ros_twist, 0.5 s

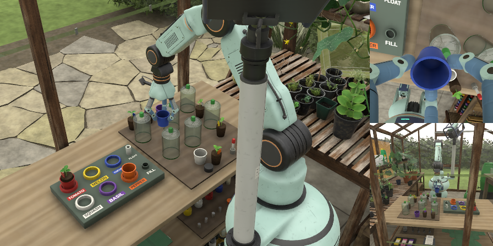R 493 3 216, -1 0 -100, -29 -96 1, 45, tips 0 -31 146, 27 15 146, -25 14 146. Base. Camera -423 753 1076, 58 -55 -60, -68 -73 1

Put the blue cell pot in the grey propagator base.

twist: {linear: {x: 0.086, y: 0.185, z: -0.108}, angular: {x: -0.01, y: -0.01, z: 0.20}}
gripper: {position: 0.030}
thumb: {thumb_x: 0.000, thumb_y: 0.000, thumb_z: 0.000}
index: {index_x: 0.003, index_y: -0.002, index_z: -0.001}
middle: {middle_x: 0.000, middle_y: 0.000, middle_z: 0.000}
cmd_vel: {linear: {x: 0.000, y: 0.000}, angular: {z: 0.000}}
